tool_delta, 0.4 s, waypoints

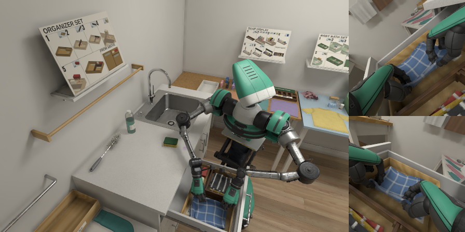R 190 1129 700, 34 93 -10, -25 -1 -97, 0, tips 17 43 122, 23 58 125, 7 56 124, -10 43 56, -22 42 51. L 302 1126 657, -9 100 2, 49 3 87, 0, tips 17 -43 123, 23 -58 125, 7 -56 124, -11 -43 56, -22 -42 51. Base. Camera 1164, 1 59 81, 100 -1 0

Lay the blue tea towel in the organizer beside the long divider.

R498496505503501501500t500509496i499494498m499496498r500500500l501499501 L500503504497501500500t500489496i499508497m499505498r500500500l501501500 B500500500
